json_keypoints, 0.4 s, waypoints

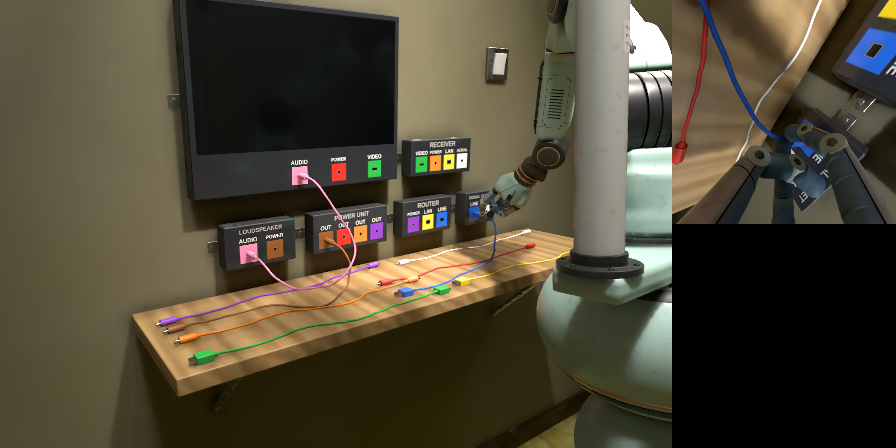R 505 -309 890, 67 0 -74, 74 0 67, 17, tips 0 29 102, 9 4 147, -9 4 147. Base. Camera -368 763 1171, 81 -54 -22, -56 -83 -1
{"arm": {"points": [425.0, -309.5, 979.8, 491.5, -308.8, 878.2, 518.8, -309.0, 902.7], "thumb": [0.0, 28.6, 102.0], "index": [9.4, 4.2, 146.7], "middle": [-9.3, 4.0, 146.8]}, "base": [0.0, 0.0, 0.000]}

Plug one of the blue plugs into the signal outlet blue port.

{"arm": {"points": [448.2, -309.1, 980.5, 513.9, -308.5, 878.3, 542.8, -308.7, 904.2], "index": [6.0, 11.3, 147.3], "middle": [-6.8, 12.0, 147.3]}, "base": [-0.1, 0.0, 0.000]}
